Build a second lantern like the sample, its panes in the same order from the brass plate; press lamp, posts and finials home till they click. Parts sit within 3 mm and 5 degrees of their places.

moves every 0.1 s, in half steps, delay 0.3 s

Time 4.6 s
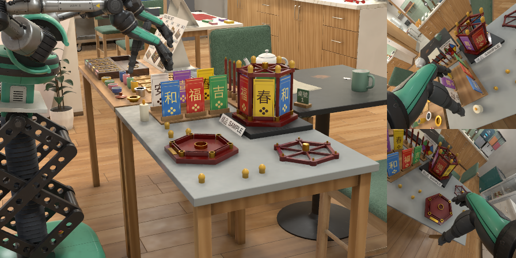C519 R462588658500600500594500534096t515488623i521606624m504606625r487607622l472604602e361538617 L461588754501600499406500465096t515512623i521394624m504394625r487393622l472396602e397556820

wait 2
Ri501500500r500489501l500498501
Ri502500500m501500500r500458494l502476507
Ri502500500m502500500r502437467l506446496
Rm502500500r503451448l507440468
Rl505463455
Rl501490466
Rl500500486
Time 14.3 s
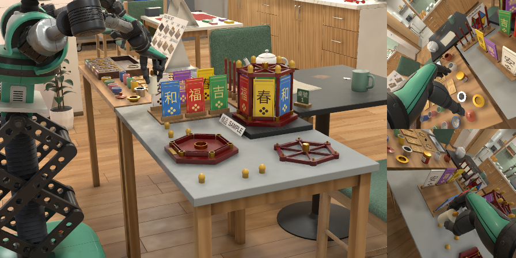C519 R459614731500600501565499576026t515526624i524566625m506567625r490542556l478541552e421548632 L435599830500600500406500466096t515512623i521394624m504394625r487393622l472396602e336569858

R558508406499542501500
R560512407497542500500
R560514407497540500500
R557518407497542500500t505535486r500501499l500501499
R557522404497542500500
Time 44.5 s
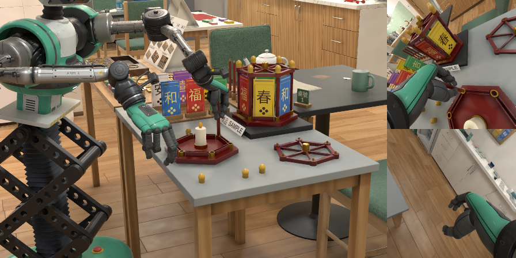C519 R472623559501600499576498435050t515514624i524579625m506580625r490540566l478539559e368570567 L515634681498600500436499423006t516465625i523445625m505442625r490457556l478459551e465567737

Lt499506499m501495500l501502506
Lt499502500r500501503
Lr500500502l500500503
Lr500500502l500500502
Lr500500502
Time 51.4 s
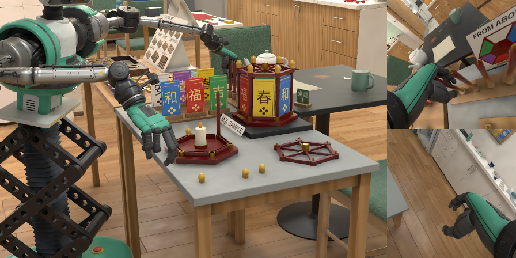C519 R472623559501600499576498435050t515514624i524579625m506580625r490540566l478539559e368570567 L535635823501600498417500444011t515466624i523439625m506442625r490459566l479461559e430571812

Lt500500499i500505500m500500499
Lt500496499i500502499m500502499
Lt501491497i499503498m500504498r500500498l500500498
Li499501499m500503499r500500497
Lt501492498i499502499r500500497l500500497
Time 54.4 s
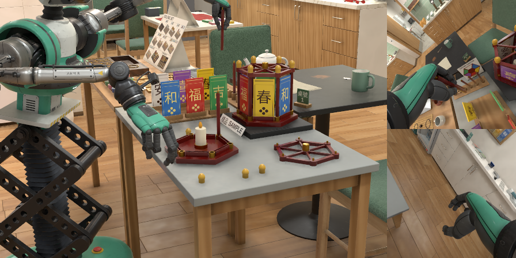C519 R472623559501600499576498435050t515514624i524579625m506580625r490540566l478539559e368570567 L523577787501600499408501462001t516461624i524441626m507449625r490457556l478459551e427559812

L465514388499518501500e516486487
L467518390499518501500
L467518390499518501500
L465524391499518501500
L467526392500518500500
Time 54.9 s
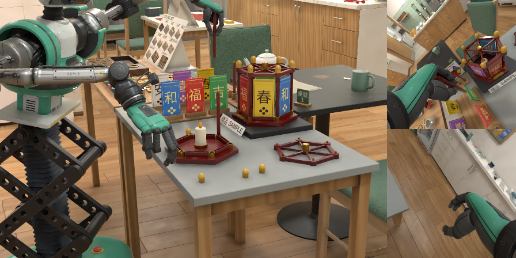C519 R472623559501600499576498435050t515514624i524579625m506580625r490540566l478539559e368570567 L514579759501600499403501477001t516461624i524441626m507449625r490457556l478459551e429556810

L467530392500518500500e531482472
L468532394500518500500t501493498e536480465
L467534395499516501500t501494498i499506498m500500499e536478462
L467538395499516501500r500500501l501500501e541482454
L467540395499516501500t501494498m500499500e543484449
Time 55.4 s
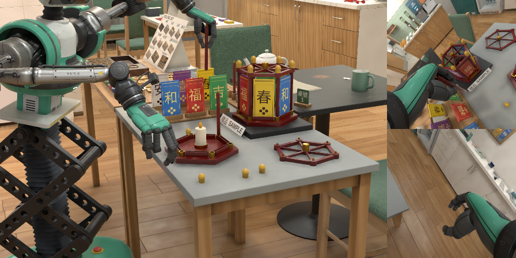C519 R472623559501600499576498435050t515514624i524579625m506580625r490540566l478539559e368570567 L506585732500600499400500492001t516461624i524441626m507449625r490457556l478459551e437552804

L468542397500516500500i499507498e544488445
L468546399499516499500e543490441
L469552401499516499500
L472552409499516501500t501493498m500501500
L476554425499512501500t501492498
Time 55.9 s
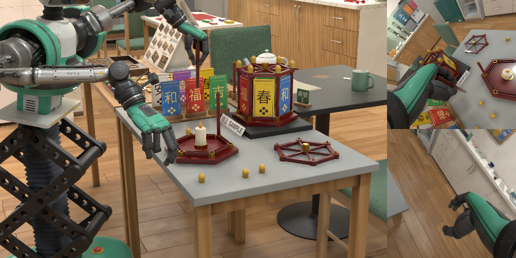C519 R472623559501600499576498435050t515514624i524579625m506580625r490540566l478539559e368570567 L497595706500600499400500506002t515461624i524441626m506448625r490457557l478459552e447548792

L483556449499508499500i498508497r500500499l500500499
L490562473499504499500t502492497e517514475
L494566491t502493498
L499572499t502494498i498506498
L499568501m500499500r500500501l501500501
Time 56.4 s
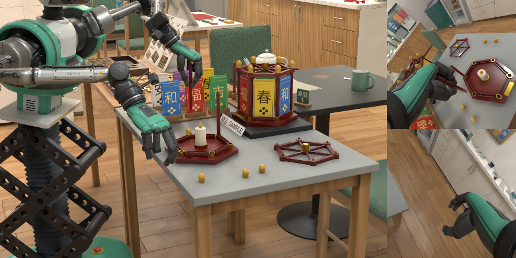C519 R472623559501600499576498435050t515514624i524579625m506580625r490540566l478539559e368570567 L492609687500600499401500516001t515461625i525442626m506448625r490457557l478459552e456549777

L500550500
L499528501
Lr500500501
hold
hold
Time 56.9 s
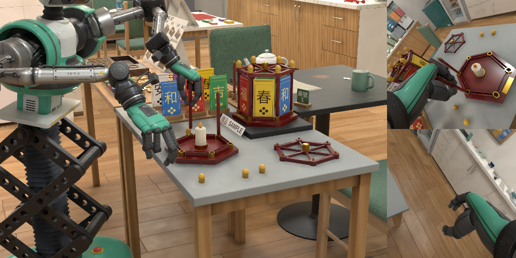C519 R472623559501600499576498435050t515514624i524579625m506580625r490540566l478539559e368570567 L491624686499600499401500516002t515461624i524441626m506448625r490458557l479459552e459555774

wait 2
L500504497
L500508494
L500510494
L500508497
L499506499
L499506501
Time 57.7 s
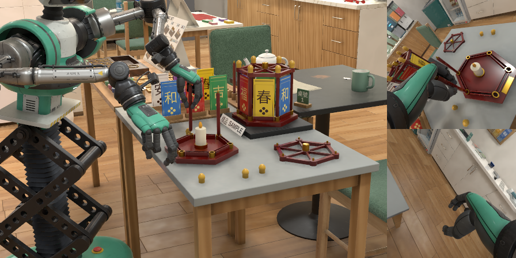C519 R472623559501600499576498435050t515514624i524579625m506580625r490540566l478539559e368570567 L491626686500600499401500516002t515461624i524441626m506448625r490458558l479459552e460556774

L499508501
L499512501
L500512506503502500500
L503510511504502499500e499496501
L501506510504500499500
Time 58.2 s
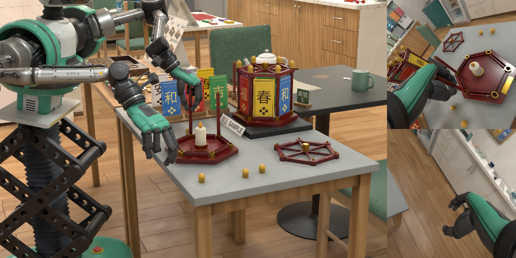C519 R472623559501600499576498435050t515514624i524579625m506580625r490540566l478539559e368570567 L491628686500600499401500516002t515461624i524441626m506448625r490458558l479459552e460557773

hold
L499500501
hold
hold
hold
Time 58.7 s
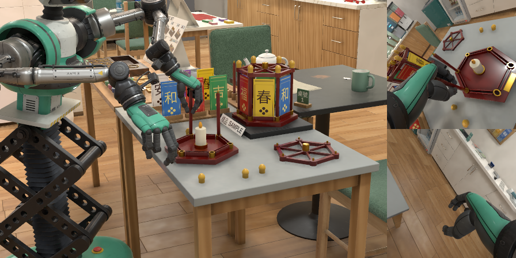C519 R472623559501600499576498435050t515514624i524579625m506580625r490540566l478539559e368570567 L491630687500600501401500517002t515461624i524441626m506448625r490458558l479459552e460557773

L500506500
L500514500
L500520500
L500520500
L499520501
L499524501t502493498m500501500
L499524501t502491497r500500499
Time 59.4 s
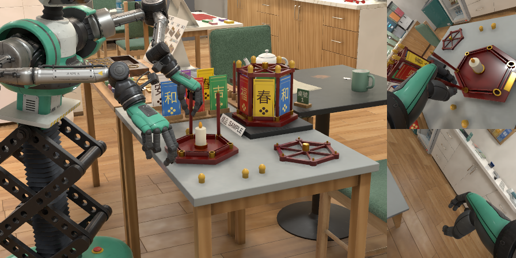C519 R472623559501600499576498435050t515514624i524579625m506580625r490540566l478539559e368570567 L491632687500600501401500517002t515461624i524441626m506448625r490458558l479459552e461558773

L499526501l500500499
L500524503r500499498
Lt500490497i499504499m500503499
hold
hold
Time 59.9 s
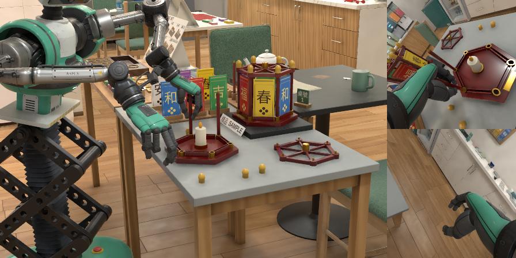C519 R472623559501600499576498435050t515514624i524579625m506580625r490540566l478539559e368570567 L491635687501600501401501517002t515462625i524442625m506448625r490458558l479459552e461560772

L500524503
L500526503
L499526504
L499526504
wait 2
L499514504t502485495i499507498m499503498
L499504504t503479492i498509496m499506496e499492501
L500496503i498510496
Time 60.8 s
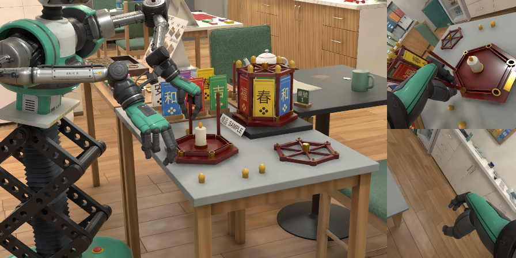C519 R472623559501600499576498435050t515514624i524579625m506580625r490540566l478539559e368570567 L492635687501600501401501517001t514463625i524443625m506450624r490457556l478459551e461560772

L500492503t502479492i498511496m500504498
L500490503t502480492m500503499
hold
hold
Li497513495m500504498
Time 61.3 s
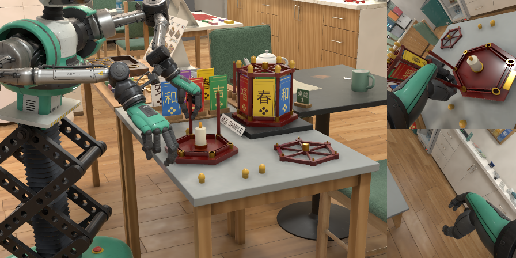C519 R472623559501600499576498435050t515514624i524579625m506580625r490540566l478539559e368570567 L491635687499600502401499517000t515460624i525442626m506453622r490457556l478459551e461559772

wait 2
Lt500490497i498506498m499502499
Lt499500500i499500500m499500500
Lt500501500i500499500m500499500
Lt500501500i500498500m500498500
Lt500501499i500498499m500497500
Lt500502499i500498499m500496500
Lt500508500i500493500m501487502r500502503l500501502
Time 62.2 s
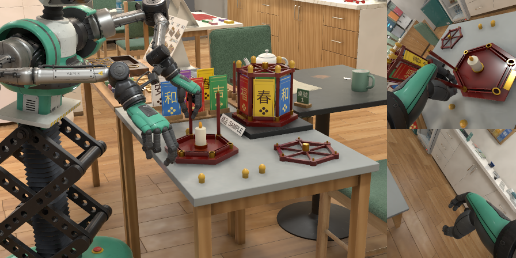C519 R472623559501600499576498435050t515514624i524579625m506580625r490540566l478539559e368570567 L491634687500600502401499517001t515462625i525440626m506453623r490457556l478459551e461559772

L500500500t500510500i499493500m501485502r500501503l500502505
Lt500507500i499496500m500487502r500503504
Li499500500r500501505
Lr500501505l501500502
Lr500500504
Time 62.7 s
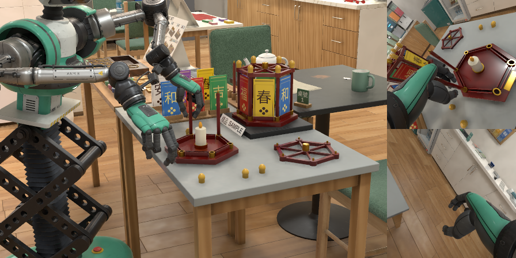C519 R472623559501600499576498435050t515514624i524579625m506580625r490540566l478539559e368570567 L491634687500600501401500517018t515469624i525433626m507441624r490458559l478460554e461559772

Li500501500l500500502
Lr500500502l500500502
hold
hold
L500480500
L500458500
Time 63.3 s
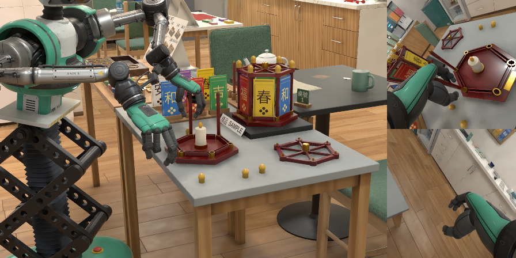C519 R472623559501600499576498435050t515514624i524579625m506580625r490540566l478539559e368570567 L491634687500600501401500517024t515473624i524434626m506434625r490460566l478461559e461559772

L500430500
L500414500e487462513
L501400499e482452513
L501400501
L503416509
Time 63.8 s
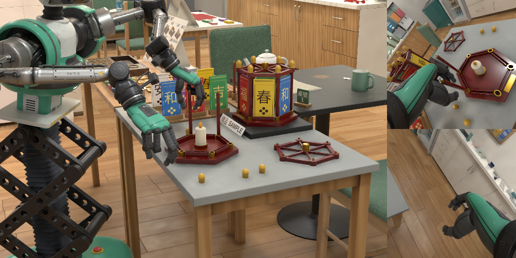C519 R472623559501600499576498435050t515514624i524579625m506580625r490540566l478539559e368570567 L491627687500600501401500517024t515473624i524434626m506434625r490460566l478461559e460556774

L508436520500498500500
L517454543500494500500
L526464569500492500500
L532472592500490500500e460506570
L536478605499488501500e454512573
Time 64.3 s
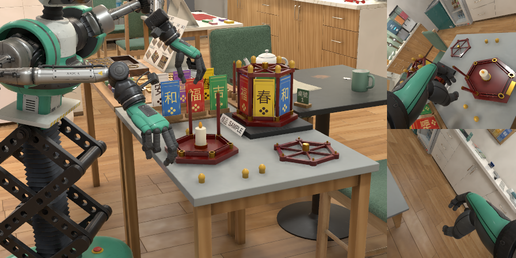C519 R472623559501600499576498435050t515514624i524579625m506580625r490540566l478539559e368570567 L492604690501600501401500516024t516473624i524434626m506434625r490460566l478461559e456547777

L539482608500488500500e454518568
L540486609500488500500e454524562
L542488611500488500500e452524559
L542490611500486500500
L539492611500486500500
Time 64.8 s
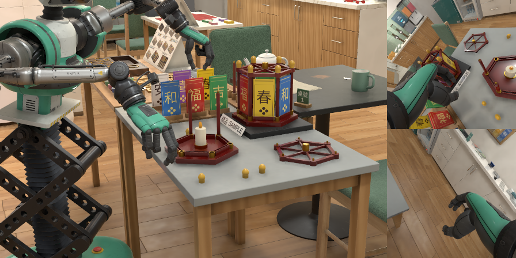C519 R472623559501600499576498435050t515514624i524579625m506580625r490540566l478539559e368570567 L501598713501600500400501507024t515473624i524434626m506434625r490460566l478461559e446550794

L539494611500488500500
L539496611501488499500
L540498609501488499500
L540500609500486500500
L542500611500486500500e474514517
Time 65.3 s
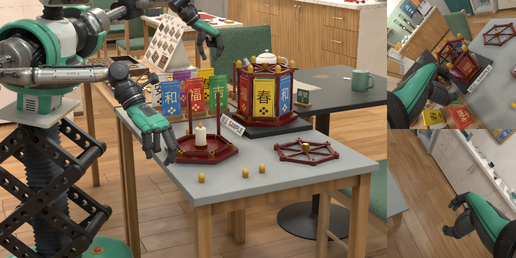C519 R472623559501600499576498435050t515514624i524579625m506580625r490540566l478539559e368570567 L512596741500600499400500496024t515473624i524434626m506434625r490460566l478461559e435557806

L540502612500488500500e479508513
L539504611501488499500
L539506611501488499500
L540508609500486500500
L540510609499486499500
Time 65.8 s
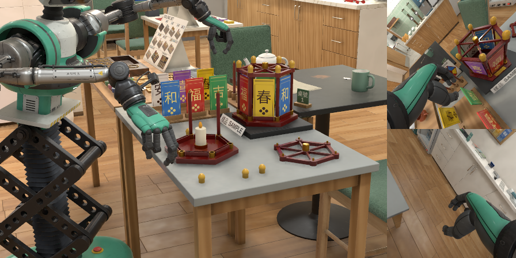C519 R472623559501600499576498435050t515514624i524579625m506580625r490540566l478539559e368570567 L522596769500600499401500485024t515473624i524434626m506434625r490460566l478461559e428562812

L539512608501488499500
L538516606501488499500
L538520601501488499500e513496490
L531528585501490499500e516498490
L524530564501492499500e514500492
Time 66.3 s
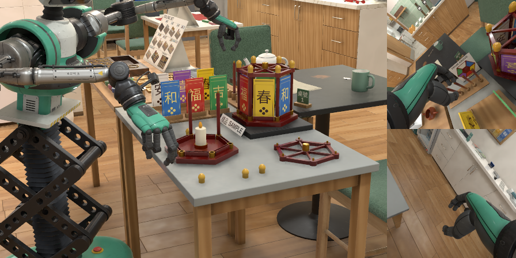C519 R472623559501600499576498435050t515514624i524579625m506580625r490540566l478539559e368570567 L532598793500600499403500475024t515473624i524434626m506434625r490460566l478461559e427564813

L513534535e509506497
L507528513e501504499
L501518501
hold
hold
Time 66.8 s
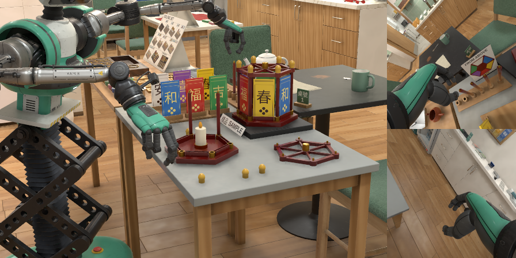C519 R472623559501600499576498435050t515514624i524579625m506580625r490540566l478539559e368570567 L539606812500600499405500468024t515473624i524434626m506434625r490460566l478461559e431564811

hold
hold
L497518500499500499500
L494540500
L493572501
L497590500
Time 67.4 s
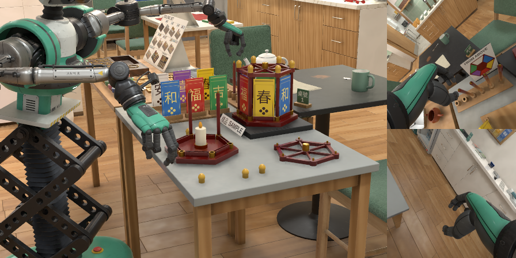C519 R472623559501600499576498435050t515514624i524579625m506580625r490540566l478539559e368570567 L539608813501600499405501468024t515473624i524434626m506434625r490460566l478461559e431564811

L499596501
L500586500
L500564500
L499544499
L499520499
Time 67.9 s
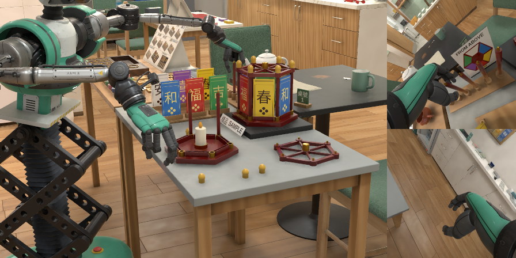C519 R472623559501600499576498435050t515514624i524579625m506580625r490540566l478539559e368570567 L538627813501600499405501468024t515473624i524434626m506434625r490460566l478461559e430568812

hold
hold
Lt500498500i500503500m500502500
Lt500496500i500506500m500504500
Lm500504500
Lt499496500i500506500m500504500
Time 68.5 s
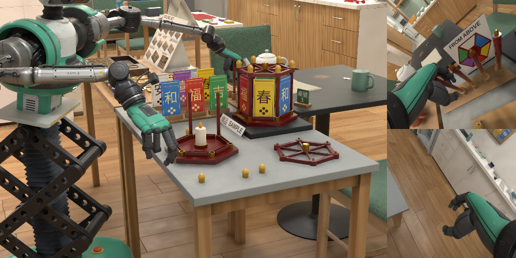C519 R472623559501600499576498435050t515514624i524579625m506580625r490540566l478539559e368570567 L538635812501600499405501468024t515473624i524434626m506434625r490460566l478461559e431570811

Lt499497500i500506500m500504500
Lt500496500i500506500m500504500
Lt500496500i500506499m500505500
Lt500496500i500506499m500505500
L499500501t500501500m500505500
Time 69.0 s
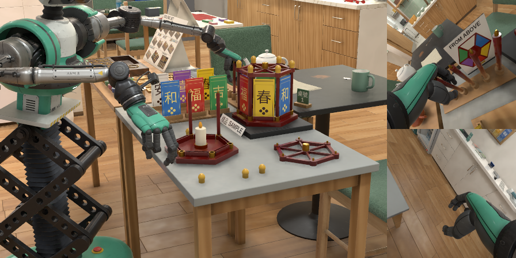C519 R472623559501600499576498435050t515514624i524579625m506580625r490540566l478539559e368570567 L538635812501600499405501468011t515467624i524442626m506440625r490460566l478461559e431570811

Lt500496499i499501500m500501499r500500499
Lt501491497i498501499m500502498r500500497l501500498
L500500500t501490497i499502499
Li499504498m500504498r500500497l501500497
Lt500495499i499504499r500500497
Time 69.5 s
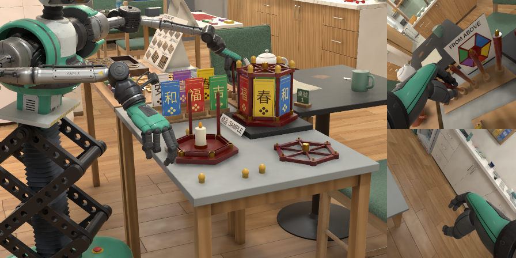C519 R472623559501600499576498435050t515514624i524579625m506580625r490540566l478539559e368570567 L538635813502600499405501468005t515466625i524448625m506445626r490460566l478461559e431570811

Lr500500497l500500498
Lr500500497l500500498
Li500502499m500503499r500499498l500499498
hold
L500490500
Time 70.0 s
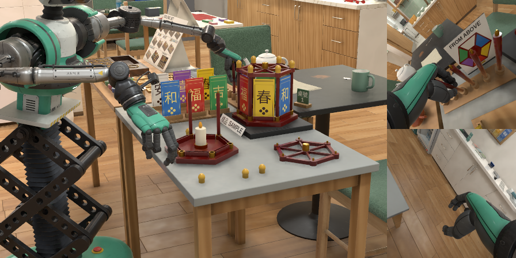C519 R472623559501600499576498435050t515514624i524579625m506580625r490540566l478539559e368570567 L538635813501600499405501468003t515464624i524448625m506444625r490460562l479461556e431570811

L500472500r499499499
L500454500e497484503
L500442500
L500428500
L500414500499500501500
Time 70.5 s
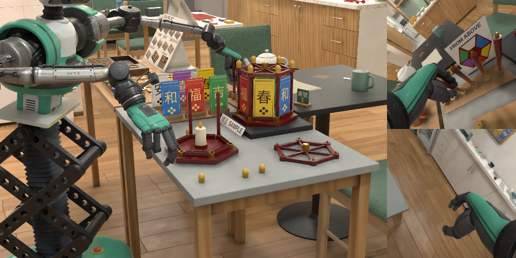C519 R472623559501600499576498435050t515514624i524579625m506580625r490540566l478539559e368570567 L538634813501600499405501468003t515464624i524448625m507443625r491459559l479460554e431570811

L501398499t501494498m499505498r500499499l500499499
L501388496t501493498i499503499
L500384486500502500500r500499499
L497388472t501493498r500499499l500500499
L496396453500504500500t501492498r500499498e510466487
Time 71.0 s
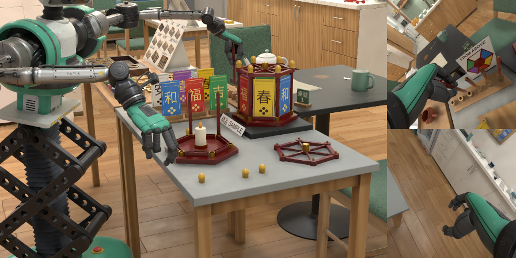C519 R472623559501600499576498435050t515514624i524579625m506580625r490540566l478539559e368570567 L538614813501600498405501468003t515464624i524448625m506444625r490458559l479459553e430566812

L495406435501506501500i499503499l500500499
L493416419501508501500m500505497
L493428408500508500500
L492442401500510500500
L491454394499510501500
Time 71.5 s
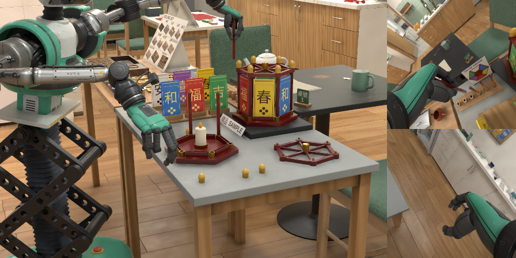C519 R472623559501600499576498435050t515514624i524579625m506580625r490540566l478539559e368570567 L537587804501600498404501471002t516463624i524448625m506444625r490457557l478459552e431559809

L491464388499510501500e521472476
L489472387500510500500e519470476
L489480387500510500500
L489488387500510500500
L491492385499512501500t499493498l500499499
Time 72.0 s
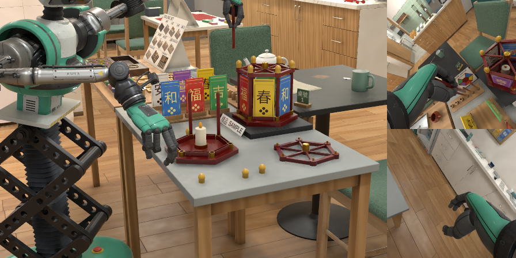C519 R472623559501600499576498435050t515514624i524579625m506580625r490540566l478539559e368570567 L535573779501600498402501478002t516463624i524448625m506444625r490457556l478459552e436553805

L489496384499512501500e528480463
L491502383499510501500e529474458
L489504384500510500500
L489508384500510500500
L488514385500512500500
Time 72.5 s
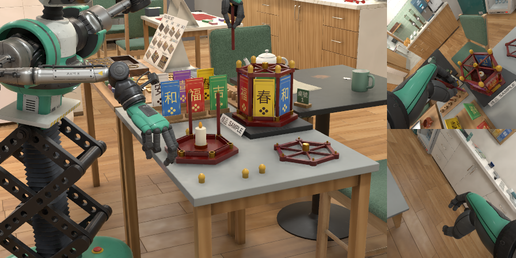C519 R472623559501600499576498435050t515514624i524579625m506580625r490540566l478539559e368570567 L532570750500600498401500488002t515463624i524448625m506444625r490457556l478458551e442547797

L491518385500512500500e530484445
L489520387499510499500
L489522387499510499500
L488528388500510500500
L491532388500510500500e527500434
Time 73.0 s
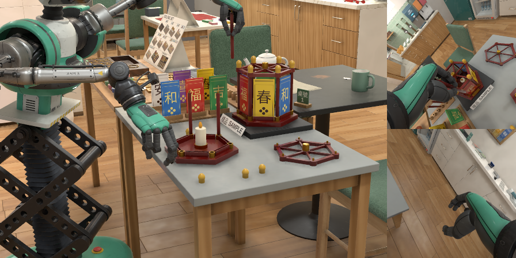C519 R472623559501600499576498435050t515514624i524579625m506580625r490540566l478539559e368570567 L529573721500600499400500497002t515463624i524448625m506444625r490457556l478458551e450543784

L491536391499510501500e524500431
L489540392497510500500e523504429
L489544395499510499500e522510428
L489552398500510500500e519516428
L492558401500510500500e519522422
